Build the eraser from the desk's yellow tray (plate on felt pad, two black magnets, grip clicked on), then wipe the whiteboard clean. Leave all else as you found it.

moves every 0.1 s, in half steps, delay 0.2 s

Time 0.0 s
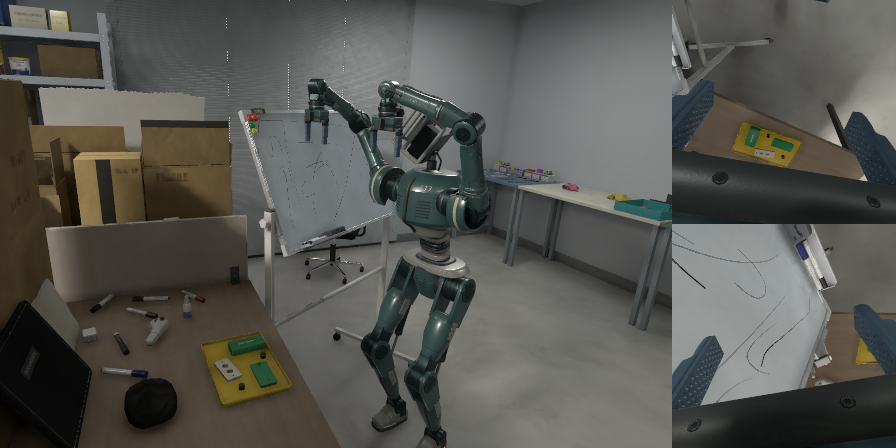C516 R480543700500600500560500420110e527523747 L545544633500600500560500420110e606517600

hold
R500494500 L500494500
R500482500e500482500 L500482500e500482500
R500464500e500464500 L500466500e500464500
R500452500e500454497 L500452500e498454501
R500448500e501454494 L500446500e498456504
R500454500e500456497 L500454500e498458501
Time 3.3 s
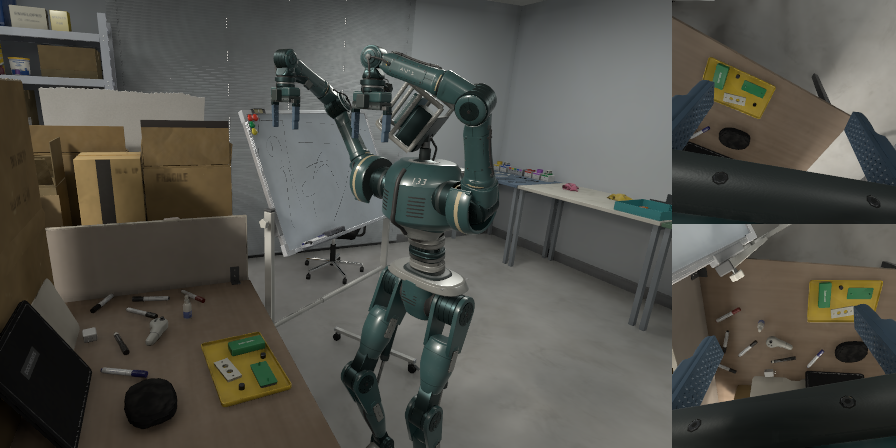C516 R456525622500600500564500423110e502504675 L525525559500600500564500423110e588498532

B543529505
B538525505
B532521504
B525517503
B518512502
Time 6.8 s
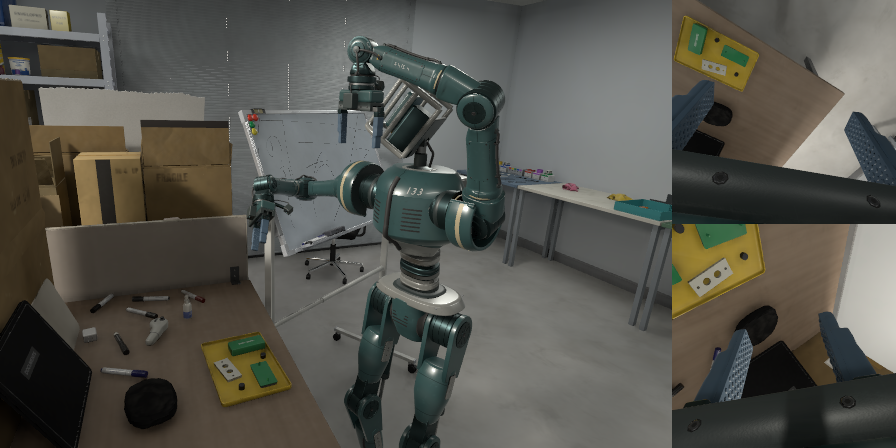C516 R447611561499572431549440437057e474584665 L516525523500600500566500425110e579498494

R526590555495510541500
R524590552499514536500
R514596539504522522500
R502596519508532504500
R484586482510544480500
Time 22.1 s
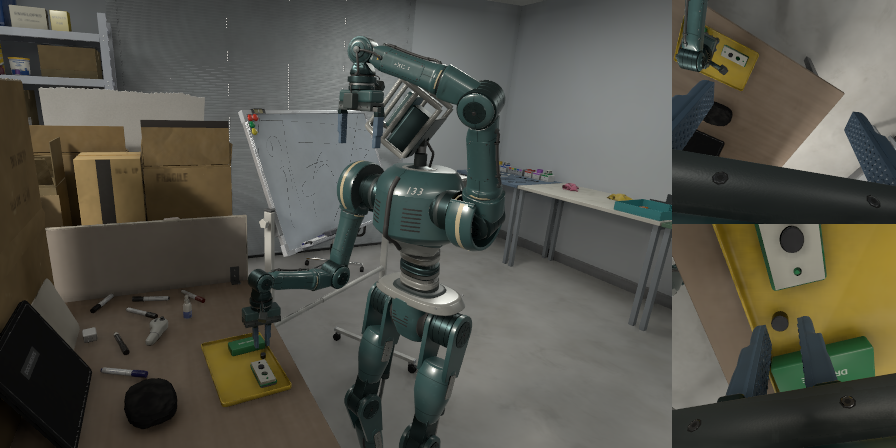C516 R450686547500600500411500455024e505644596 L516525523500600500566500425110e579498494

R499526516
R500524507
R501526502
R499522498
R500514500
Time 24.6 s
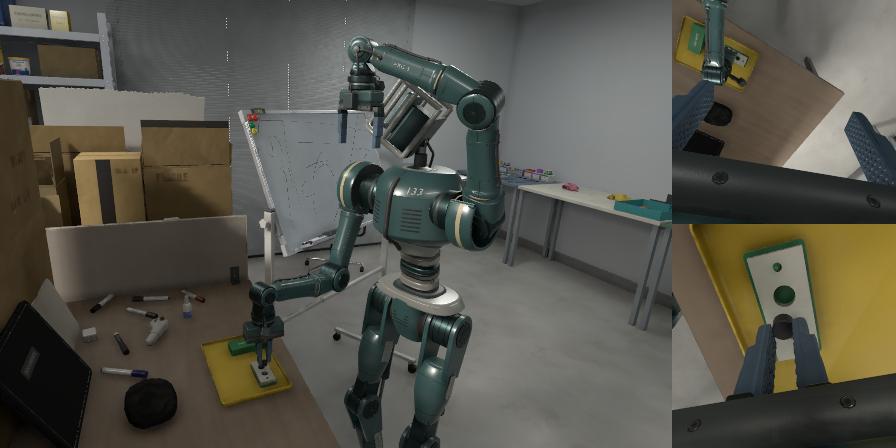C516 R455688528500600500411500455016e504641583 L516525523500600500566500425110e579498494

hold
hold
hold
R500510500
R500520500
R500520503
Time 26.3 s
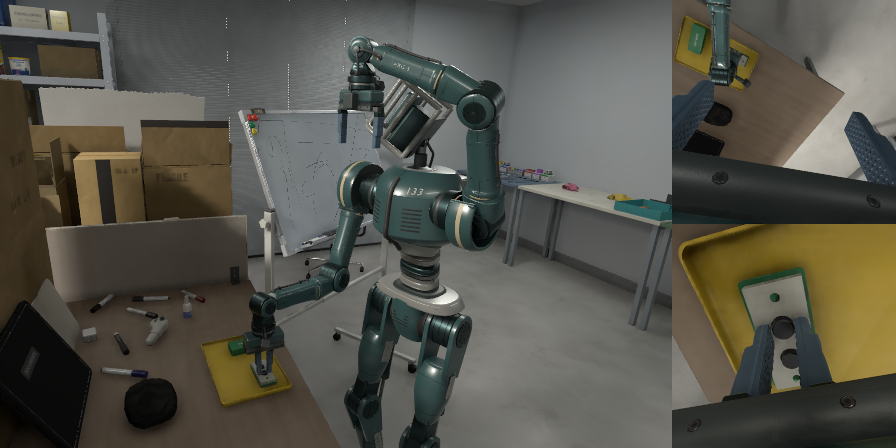C516 R455694525500600500411500455023e504640581 L516525523500600500566500425110e579498494

R500492500
R500478500
R498460504500486500540
R495448516500460500540
R488454534500440500538
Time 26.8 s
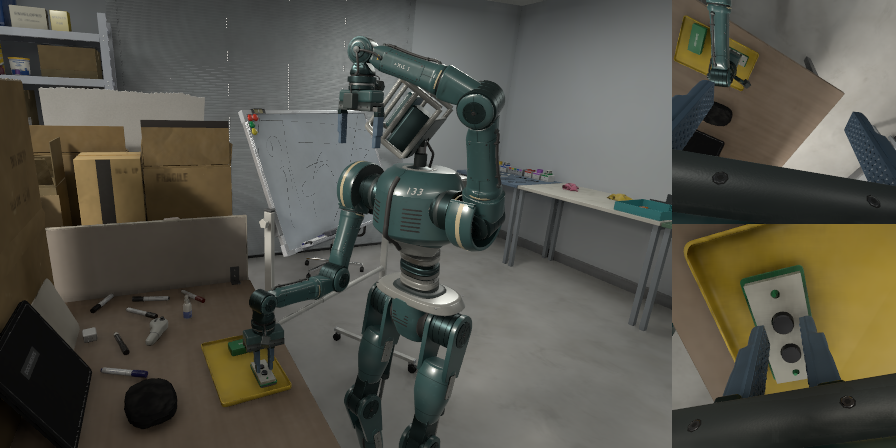C516 R455691525500600500411500454027e505640581 L516525523500600500566500425110e579498494

R483472550500432500500e463504557
R478490561500432500500
R477498567500432500500
R477500567500432500500
R476502565502434499500
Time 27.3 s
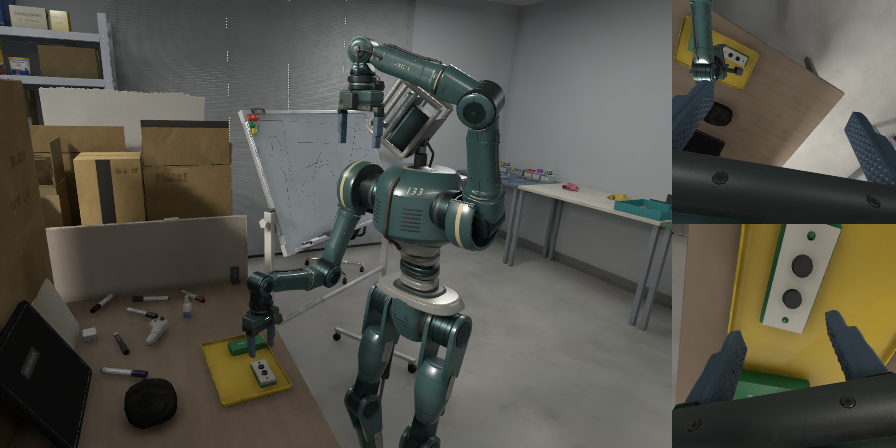C516 R451683536499600500449500414069e498641593 L516525523500600500566500425110e579498494

R475502566502434499500
R476502565500432500500
R478500564500434500500
R478500564500436500500
R479500558500442500500
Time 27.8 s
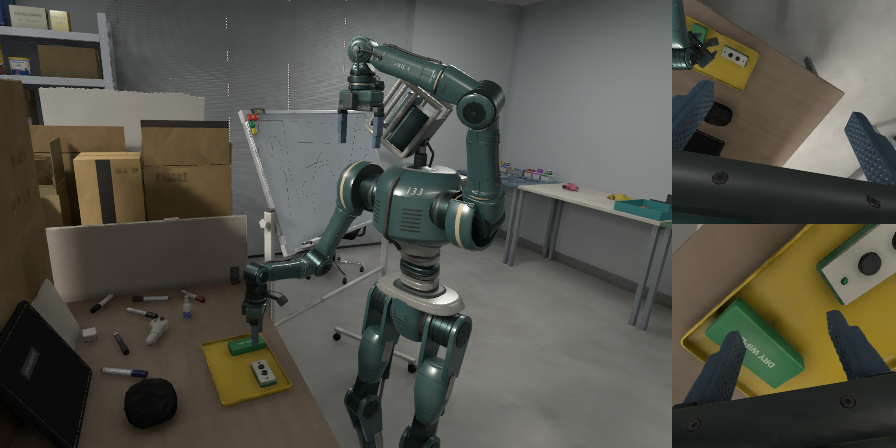C516 R445683554499600500508500400069e490639612 L516525523500600500566500425110e579498494

R483502548500452500500
R488500531500466500500
R494500515500484500500
hold
hold
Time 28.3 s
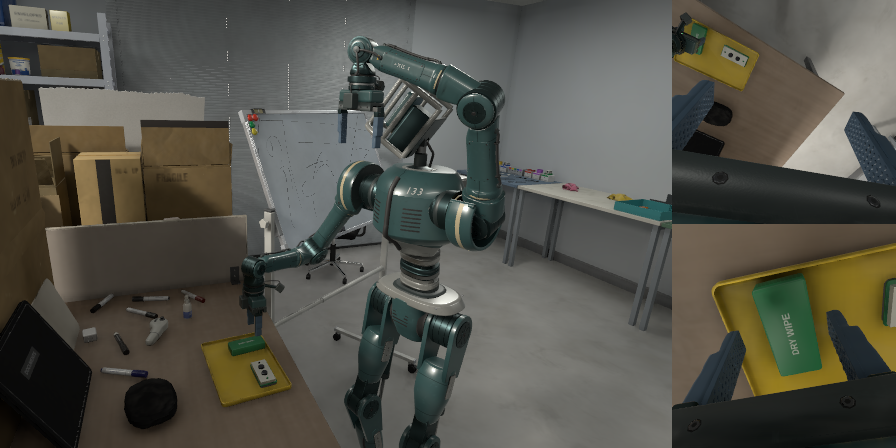C516 R441683566500600500549500413069e485634626 L516525523500600500566500425110e579498494

hold
R484518489
R470536477
R468538477
R475530484
R486526491500500500500
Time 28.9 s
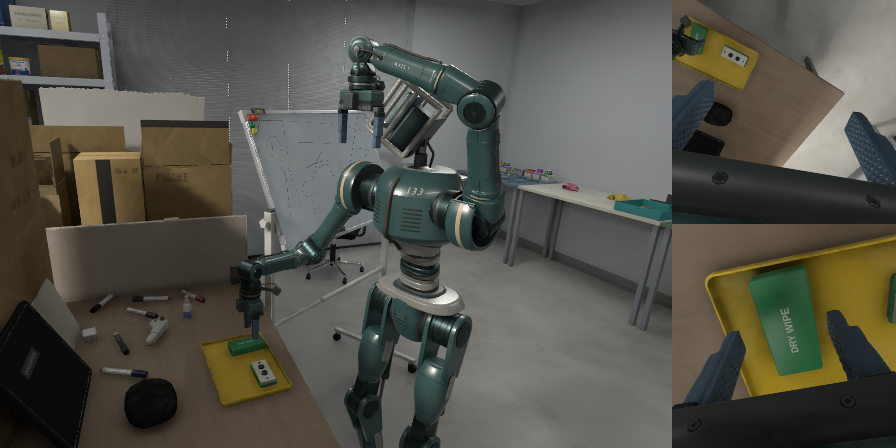C516 R438687564500600500549500413069e484634623 L516525523500600500566500425110e579498494

R498524497
R500520500
R500514500500500500460
R500508500500500500460
R500502500500500500460
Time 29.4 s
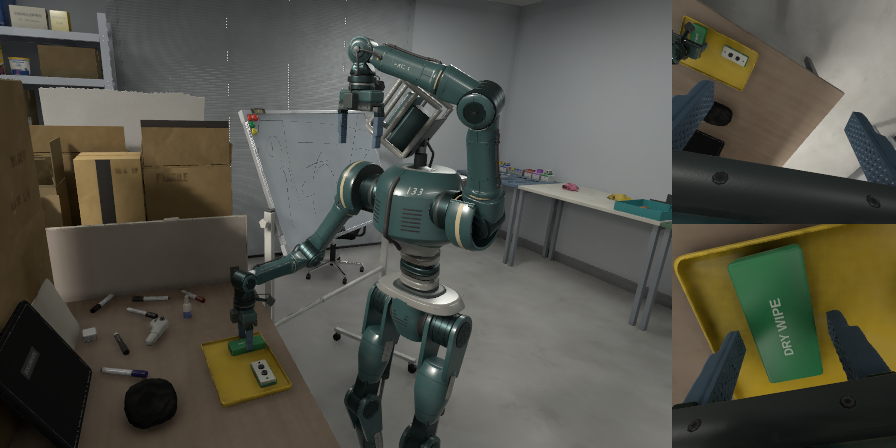C516 R434694562500600500549500413069e483634619 L516525523500600500566500425110e579498494

R500500500500500500460
R500500500500500500490
R500500500500500500490
R500496500500500500490
R500478500
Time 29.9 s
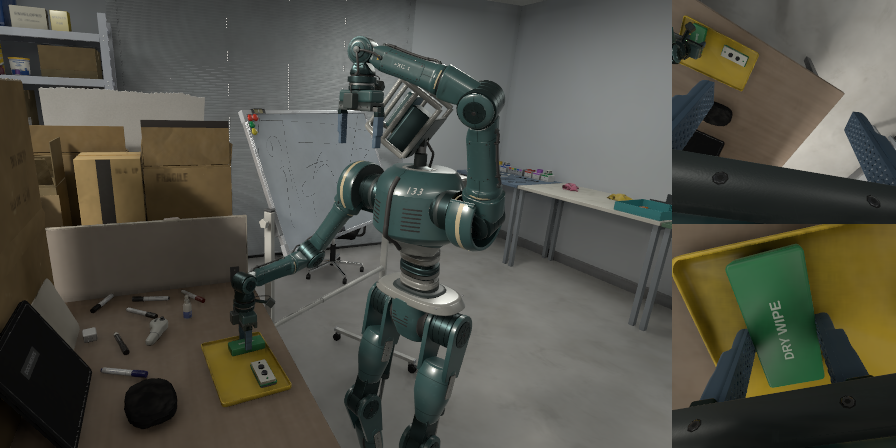C516 R434695562500600500549500413051e483634619 L516525523500600500566500425110e579498494

R500458497500502500500
R504448482500512500500
R509448466500526500500
R515468449500546500500
R515490439500562500500
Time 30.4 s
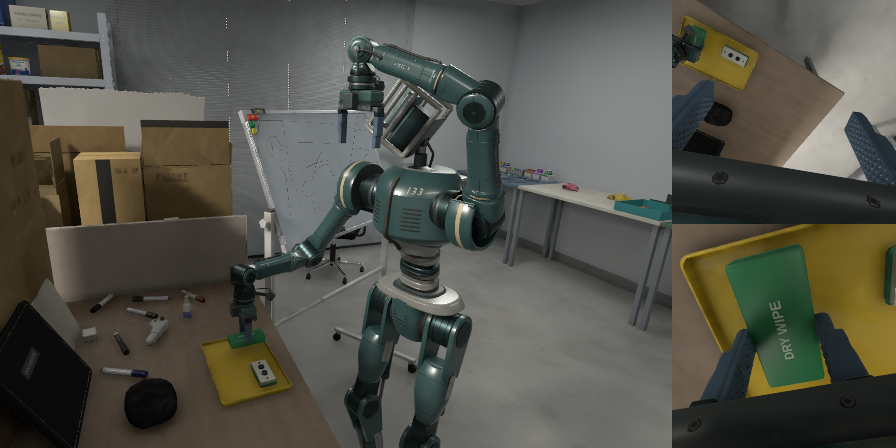C516 R435686559500600500544500410050e482634619 L516525523500600500566500425110e579498494

R517502432500570500500
R517504432500572500500
R518504434500572500500
R517502435500572500500
R518502434500572500500
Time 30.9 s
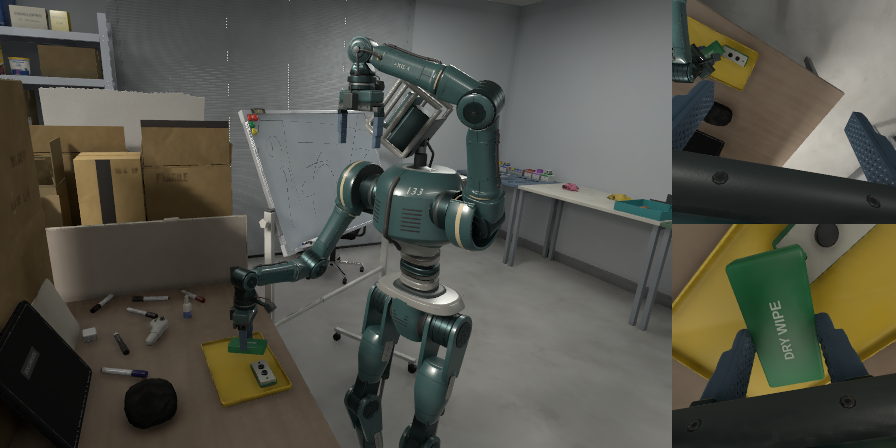C516 R439684543500600500487500401050e486637602 L516525523500600500566500425110e579498494

R517502432500572500500
R517504432500572500500
R517504435500570500500
R515502444501562502500
R513500453501550502500e509486461
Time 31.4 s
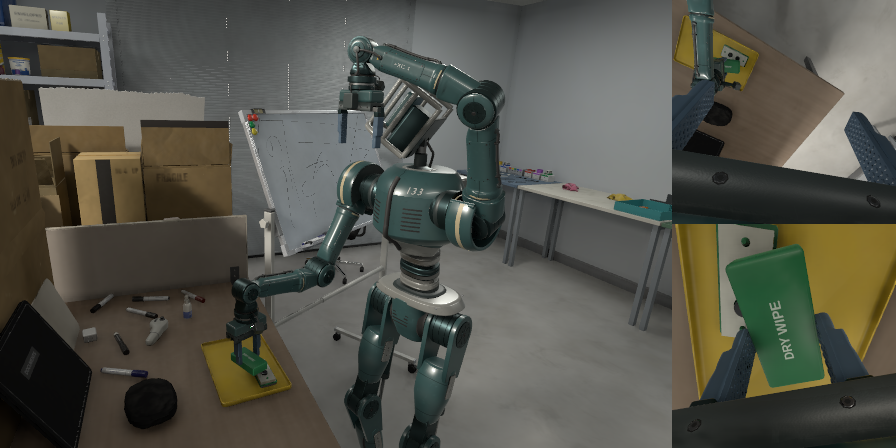C516 R444685525500600500429500430050e492636583 L516525523500600500566500425110e579498494

R508500474500530500500
R502500489
hold
R500500500
hold
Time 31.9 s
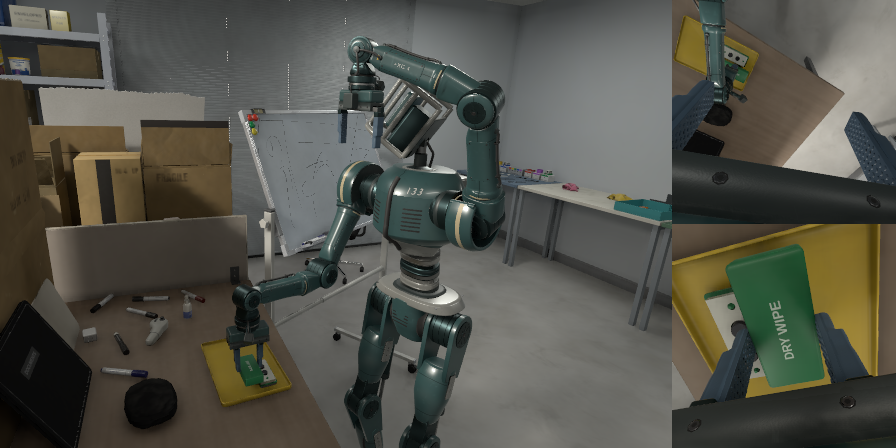C516 R446685517500600500411500455050e494634574 L516525523500600500566500425110e579498494

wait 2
R514504522500502500500
R527510542
R531512549
R526508538
R520508530
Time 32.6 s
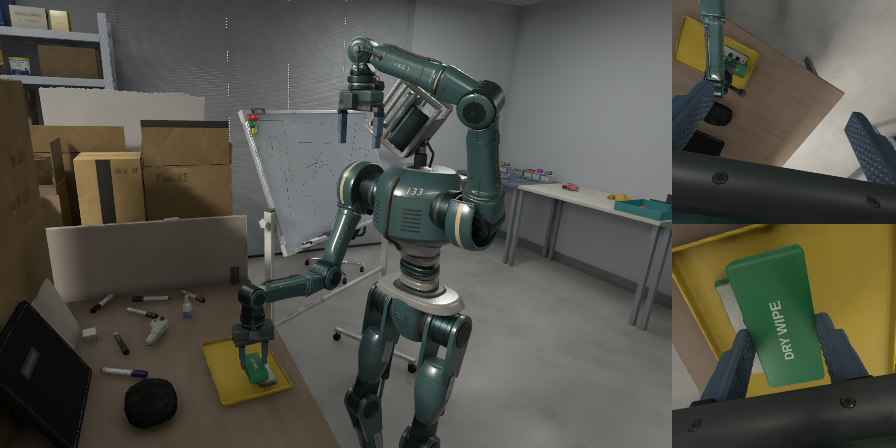C516 R449686522500600500411500455050e498637578 L516525523500600500566500425110e579498494

R514508522
R507510512
R502514503
R500516500
R500514500
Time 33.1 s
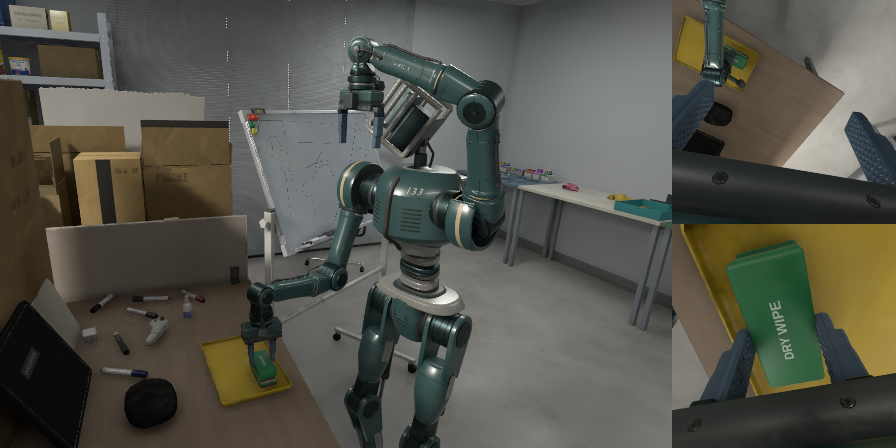C516 R453689528500600500411500455050e503641584 L516525523500600500566500425110e579498494

R500514500
R500516500
R500516500
R500520500
R501528502
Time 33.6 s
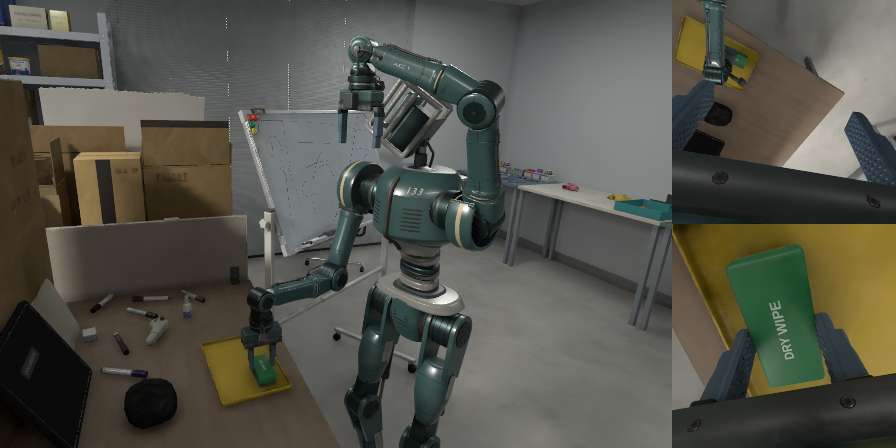C516 R453692528500600500411500455050e503641584 L516525523500600500566500425110e579498494

R501536502
hold
hold
hold
R502518503 L507496480510492500500e509512466
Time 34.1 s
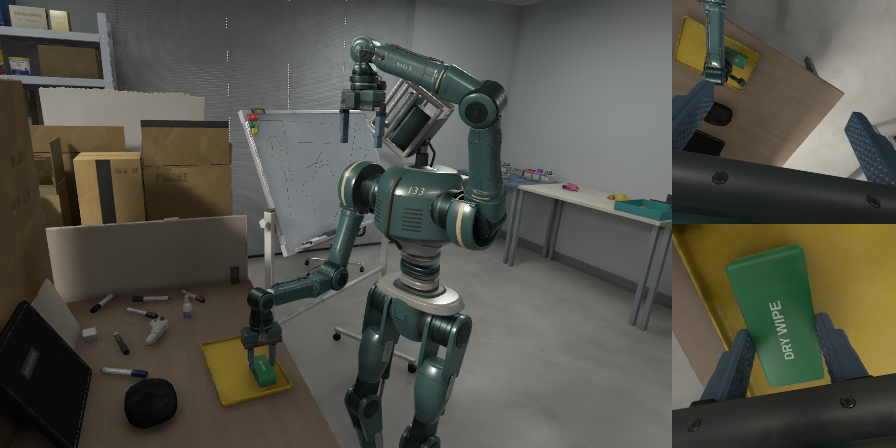C516 R453692528500600500411500455050e503640584 L517525523499600500566500425110e579498494

R502498503 L523492463520484503500e523526430
R503478500 L535488449526478505500e533536413
R503454500 L543484448529476506500e541542415
R501426502 L547482450530476507500e552538426
R502416503 L543484451528476507500
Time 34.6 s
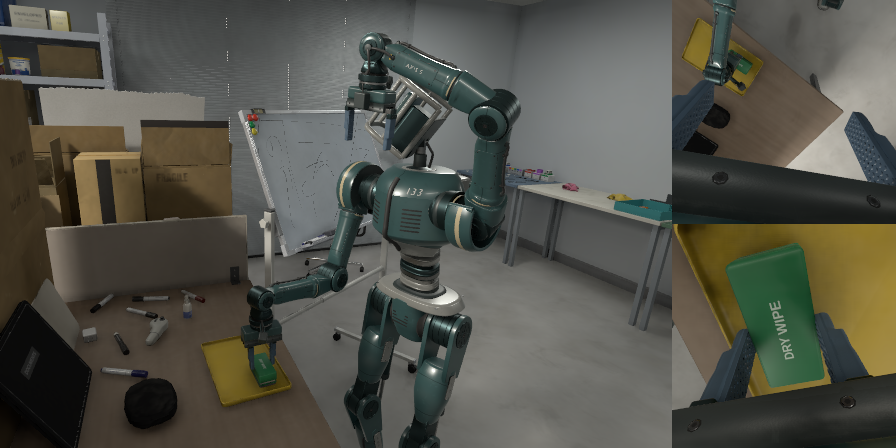C516 R453689528500600500411500455050e503641584 L522523515496599514575513435110e583503483

R504430502500494500500 L533488461521482504500
R507452502500486500500 L521492474514488502500
R506464505500480500500 L514494482511490502500
R505464504500480500500e476496515 L513494480511490502500
R503462498498480501500e422486553 L516494478511490502500
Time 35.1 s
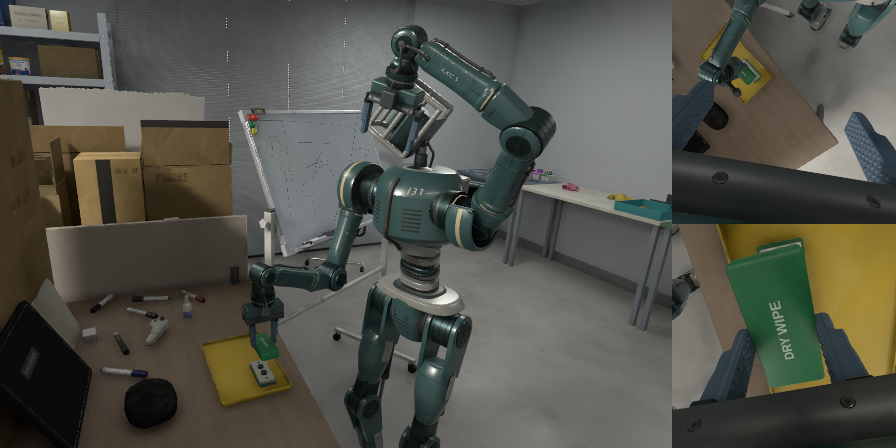C516 R455672529500600500414500449050e502640583 L531520505487594532583528452110e596511469

R514452505500466500500e383470580 L523492470515488504500
R526438518502444499500e371448584 L532486459524482505500e539538466
R540428523500430497500e385436570 L542482449529476506500e546550461
R546430525500426497500e406434555 L544482442529474506500
R550434527502424499500e425438541 L543482443528476507500
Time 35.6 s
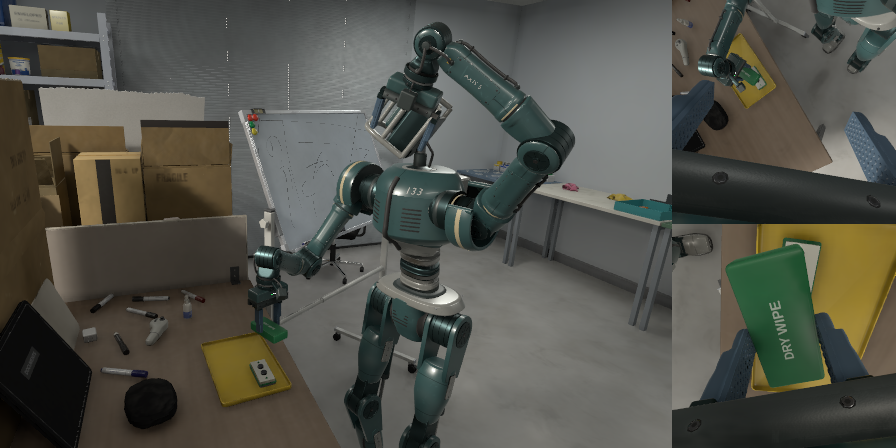C516 R459659531499600500437499423050e481634597 L537517497479587545588537469110e604517463

R552434529502424499500e439438528 L542482446529476506500
R552434529500424497500e446438521 L541482445529474506500
R552436529500424497500e454440515 L541482442529474506500
R553436528500422500500e458440507 L543480441529476506500
R552436526500424500500e458436501 L541480442529476506500
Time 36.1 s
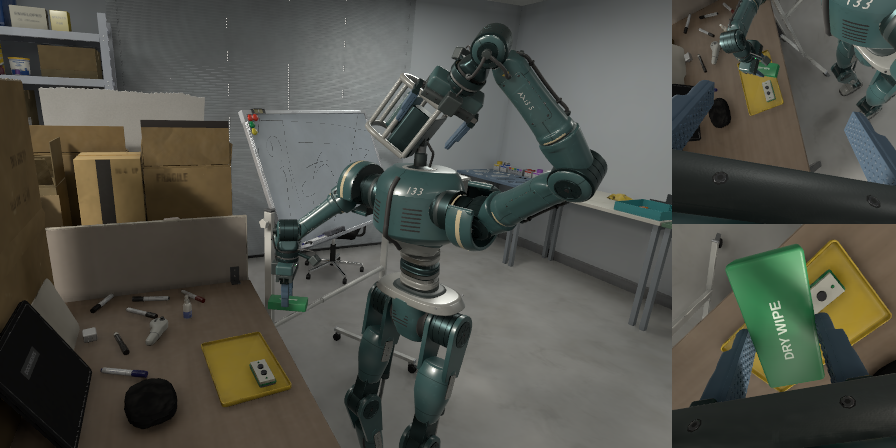C516 R472641539499600500500500400050e462617607 L549513482461571559588547502110e618529457

R548440524499432498500e460430497 L541480442529474506500
R540450520500444497500e466432498 L540480440529474506500
R525468514502464499500e478452497 L540480440528476507500e524536495
R511486504500484500500 L540480440528476507500
L542482439529474506500
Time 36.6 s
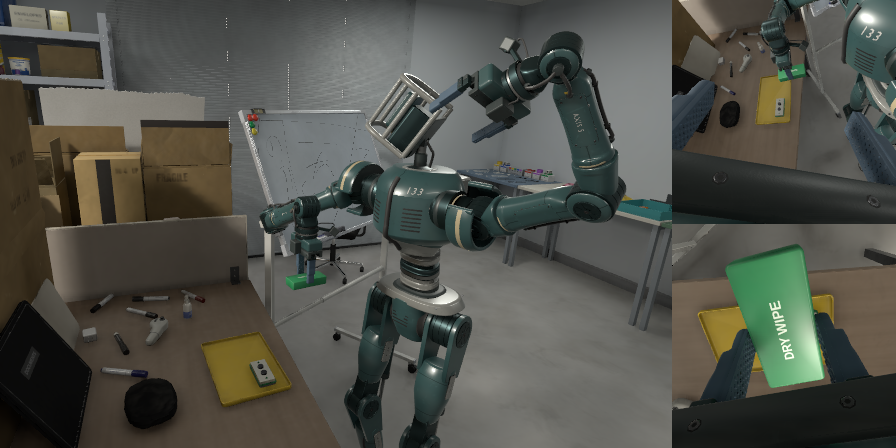C516 R484627546500600500556500417050e451600608 L560507466443551565582546535110e628538456

L542480439529474506500
L542480439529476506500
L541480437529476506500
L542480436530474507500
L543480438529474508500
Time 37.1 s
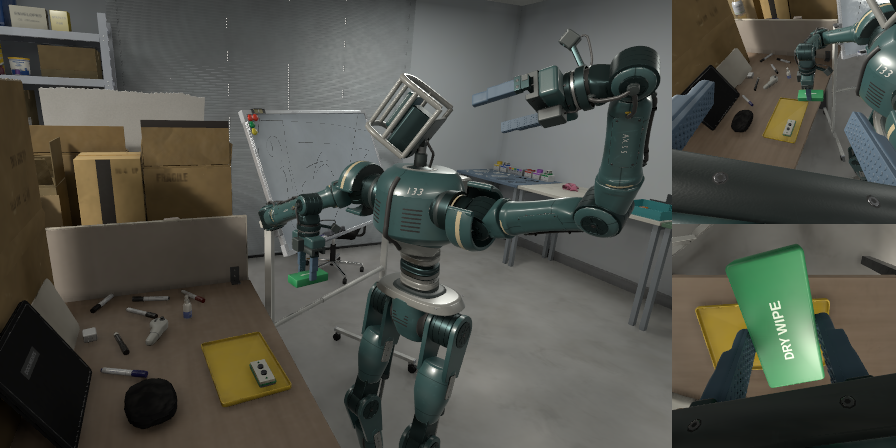C516 R485626546500600500559500420050e450598607 L572502450426530561568537564110e633545455

L543480438528476507500
L542480436529476506500
L541482435529474506500
L543482433529474506500
L540482440528476507500
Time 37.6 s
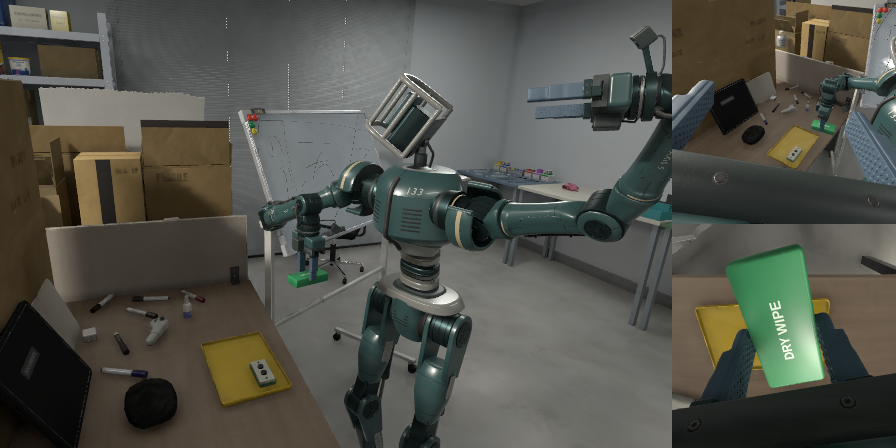C516 R485626546500600500559500419050e450598607 L583497433413510548548520585110e636548456

L535484449522480506500
L524490465515486504500
hold
L500500497
hold
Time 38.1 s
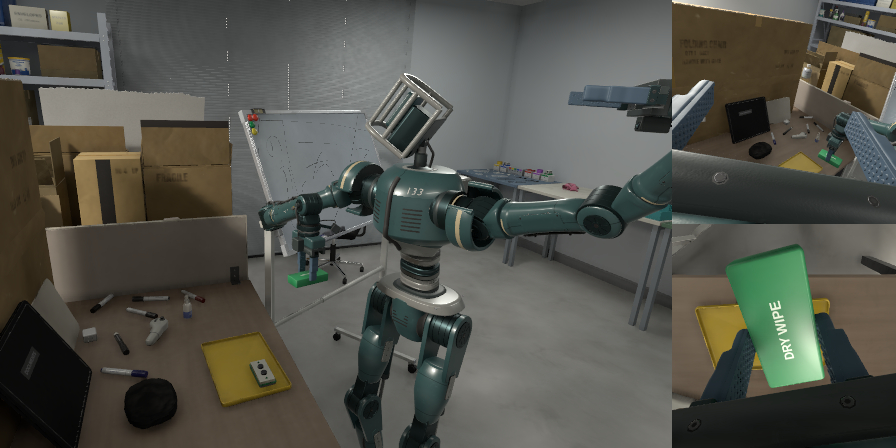C516 R485626546500600500559500419050e450598607 L592494420405497532532504595110e635546456

hold
R495512496500510500500e498494504
R486530488500526500500e500500507
R476550478499544498500
R471566472499558498500
R469574468500566500500
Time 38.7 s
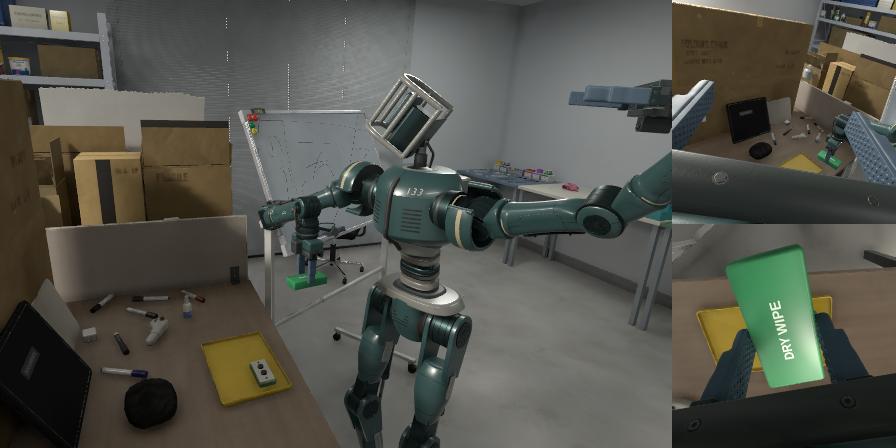C516 R483629545499600500552500415050e450597608 L592494420405497532532504595110e635546456

R468576467500568500500
R465576466500568500500
R465578466498568501500
R466578468498568501500
R466578468498570501500
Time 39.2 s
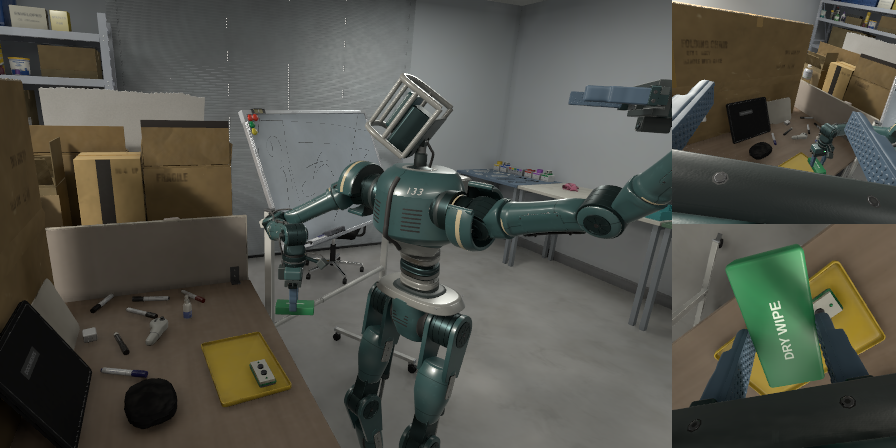C516 R475648537501600501496501400050e454606607 L592494420405498532532504595110e635546456

R469578468498570501500
R472580473500568500500e524532482
R477578480500564500500e524528485
R485574486498560501500e524530489
R493564490498552501500
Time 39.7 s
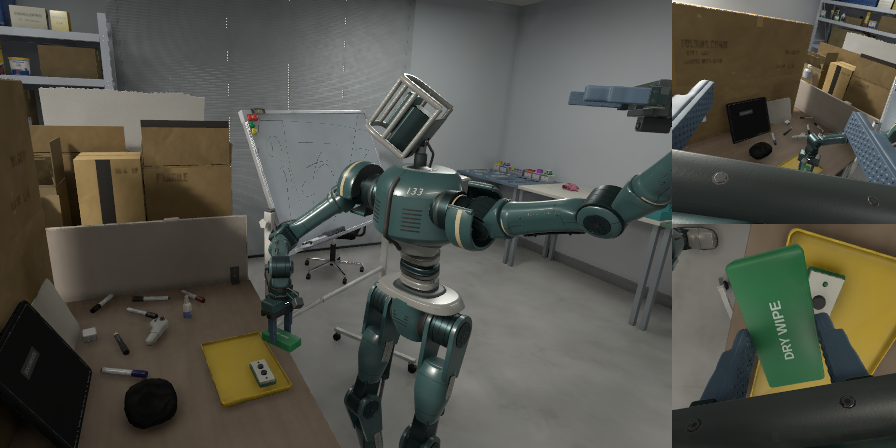C516 R467669529500600501437501422050e461616603 L592494420405498532532504595110e635546456

R496554495498540501500
R498534497500526500500
R499514498
hold
hold
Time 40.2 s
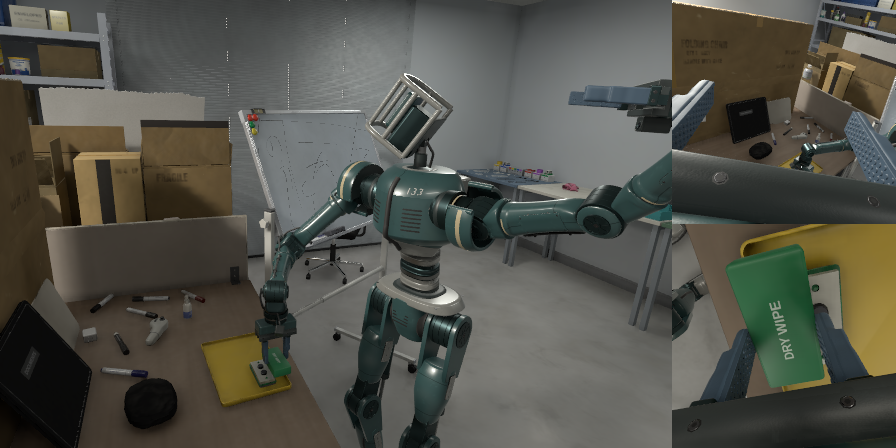C516 R464685526500600500411500454050e466623601 L592494420405498532532504595110e635546456

R475504506
R451510511
R448512511
R463510507
R479510506498500501500
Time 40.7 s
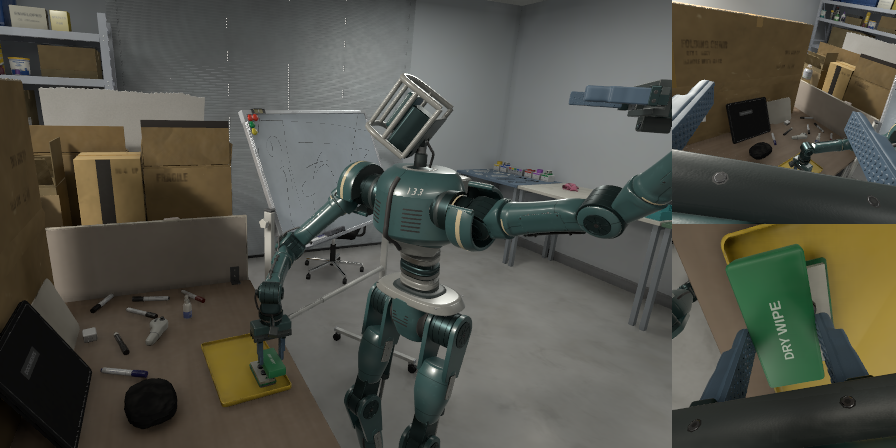C516 R459686527500600501411500455050e466622601 L592494420405497532532504595110e635546456

R494512502
R498516501
R500516500
R502514499
R502514499
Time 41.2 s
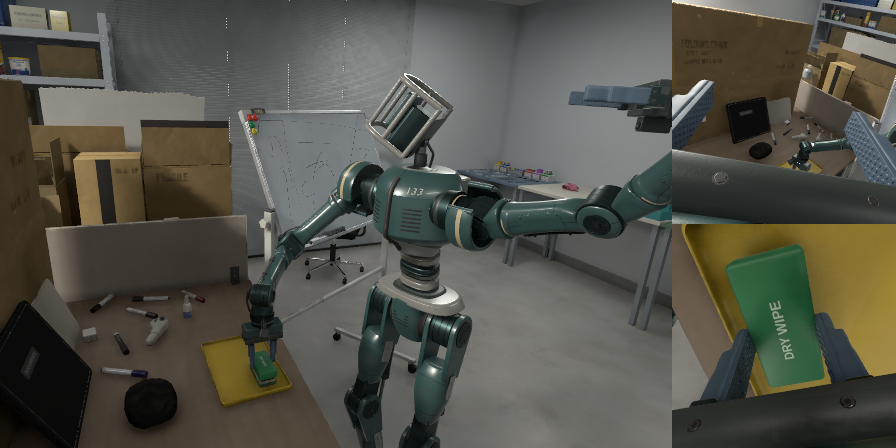C516 R454689529500600500411500455050e465622602 L592494420405497532532504595110e635546456

R502520499
R502528499
R501536502
R501542502
R501544504
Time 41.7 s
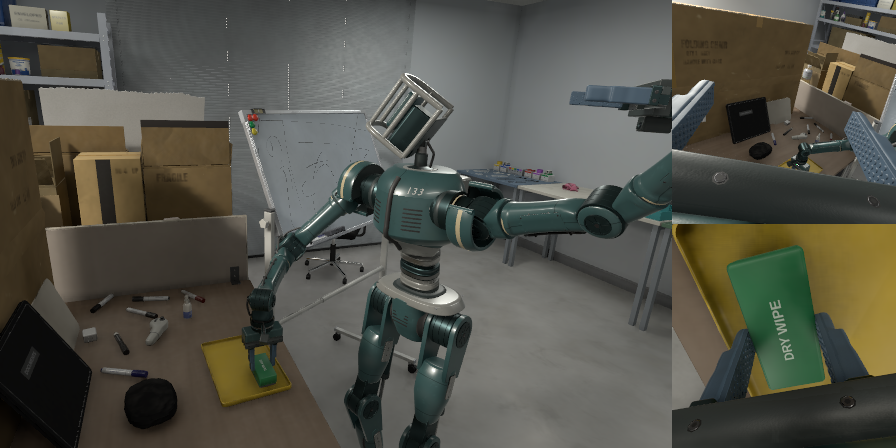C516 R454692528499600501411500455051e466623600 L592494420405497532532504595110e635546456

hold
hold
hold
R500518503e498500504
R500494503499500498500e493492510
R498484504492500496500
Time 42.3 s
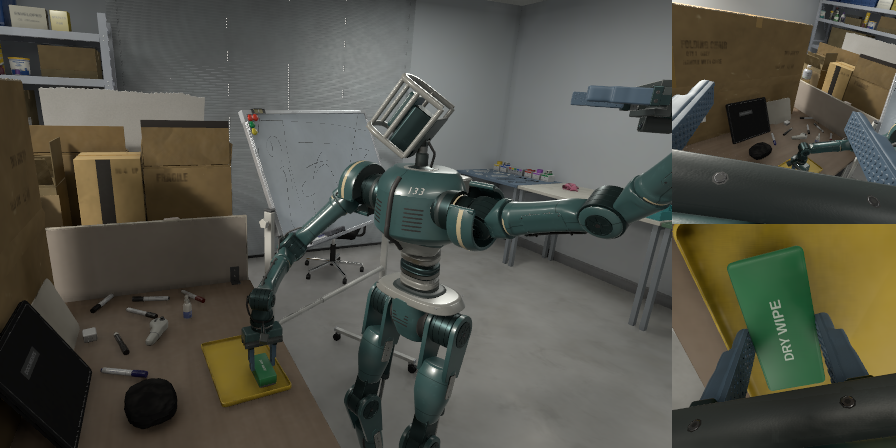C516 R454692528500600500411500455050e467623600 L593494420405497532532504595110e636546456

R498482504486500495500
R499490506
hold
hold
hold
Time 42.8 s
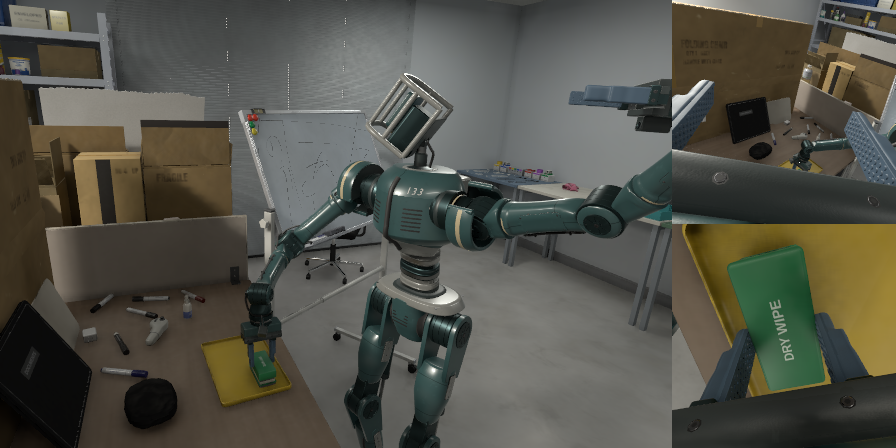C516 R454689529502600494411499455050e465622605 L592494420405497532532504595110e635546456

R500506500
R498512501
R500516500
R500516500
R500518500503500500500
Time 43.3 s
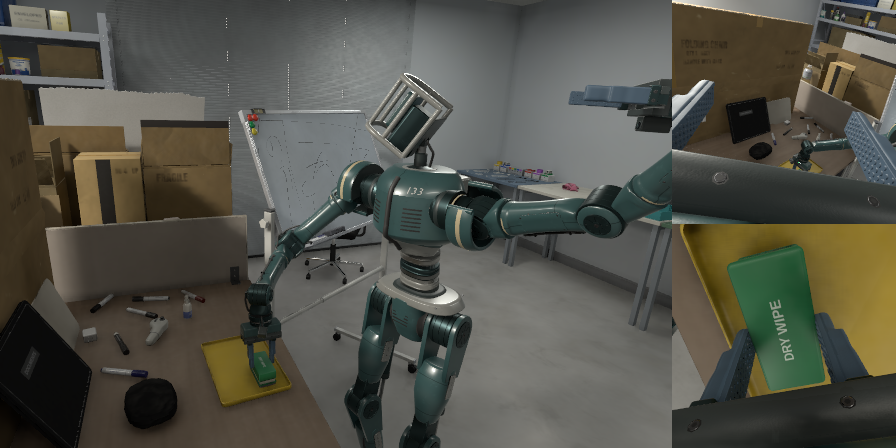C516 R453691529502600494411499455050e465622605 L592494420405497532532504595110e636546456

R500520500507500502500
R501524502510500503500
R502534503511500504500
R501542504
R502548503507500502500
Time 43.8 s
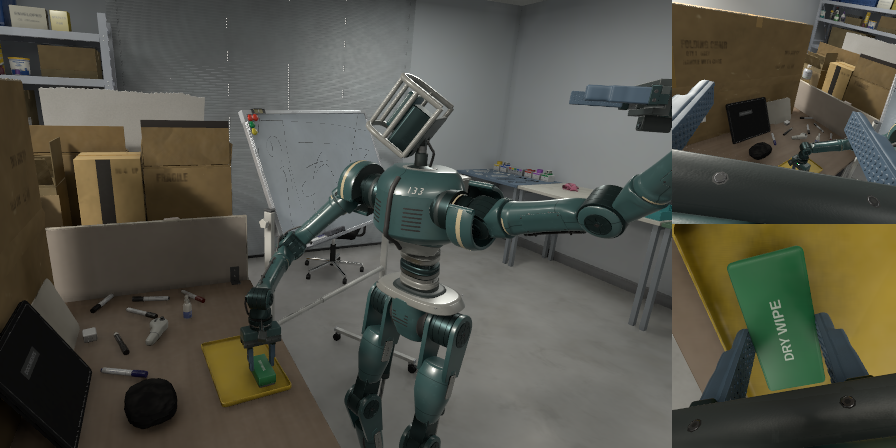C516 R453693529502600496411500455051e466622603 L592494420405497532532504595110e636546456

hold
hold
R502546503
hold
R502542503
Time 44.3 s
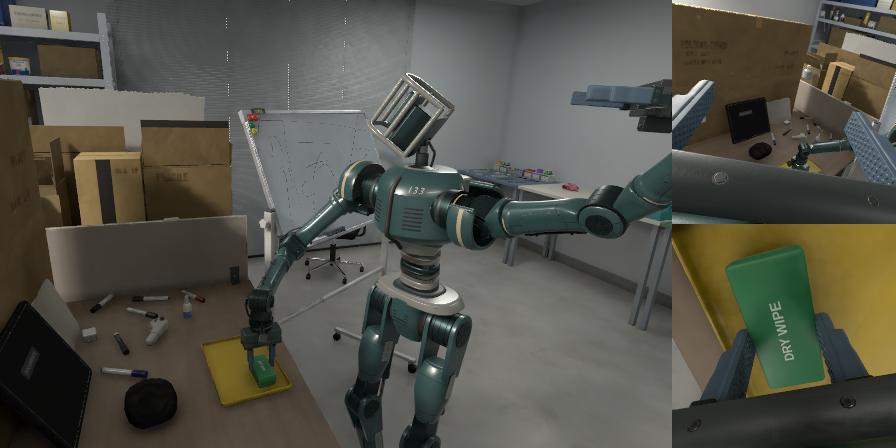C516 R453693529500600499411500455050e467622601 L593494420405497532532504595110e636546456

R502518503
R502492503
R502470503
R501446502e482480509
R501426502
R502410503500496500500
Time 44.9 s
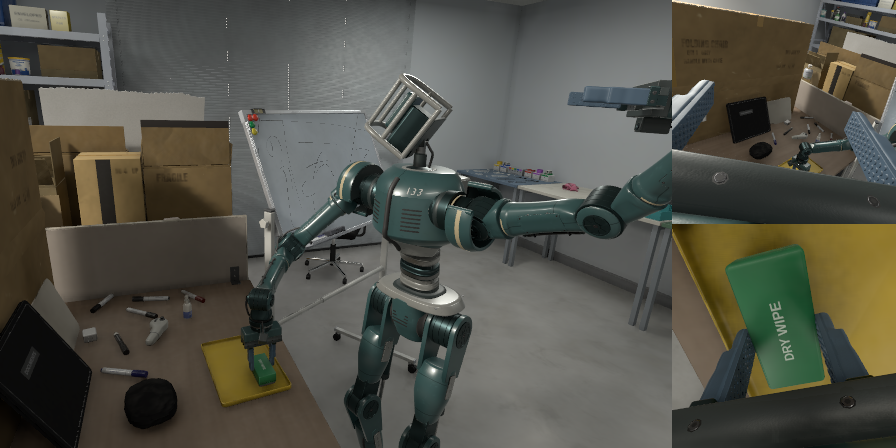C516 R453691529500600500411500455050e466622602 L591494419405498532532504595110e635546456

R511404504500480500500
R517404510500458500500
R526414515502440499500
R533420518502430499500e474462515
R541428522500426500500
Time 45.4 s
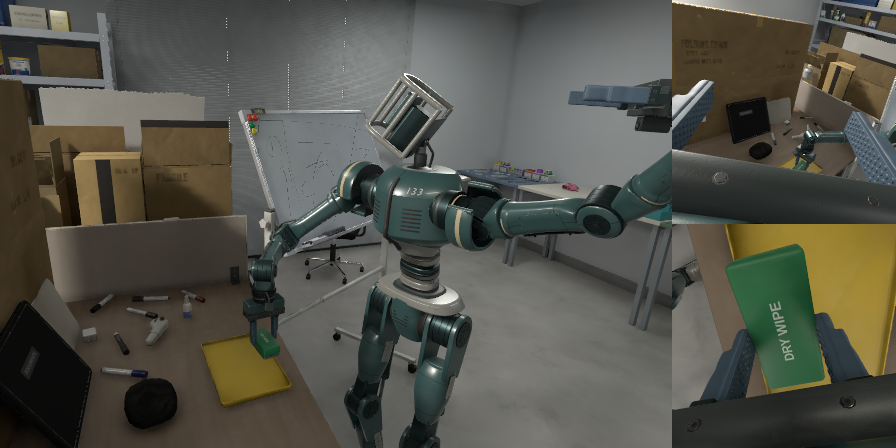C516 R456668530499600500419499442050e460615606 L592494420405497532532504595110e635546456

R546432525500424500500
R550434527502424499500
R550434527502424499500e479458508
R552436529500424500500e473444508
R553436528500424500500e472436503
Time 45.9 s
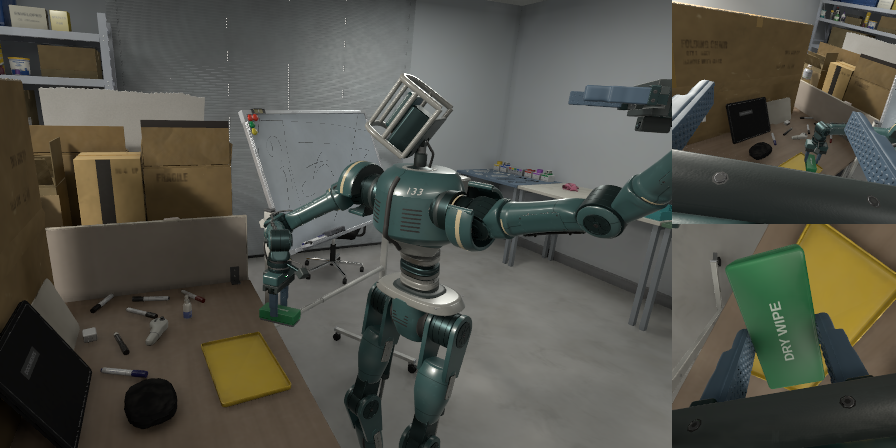C516 R467648536500600500473499404050e454607609 L592494420405497532532504595110e635546456

R553438528500426500500e476434498
R549440526502430499500e479440496
R542448523502438499500e485452494
R533458518500450500500e490456493
R519476508500474500500e492468496
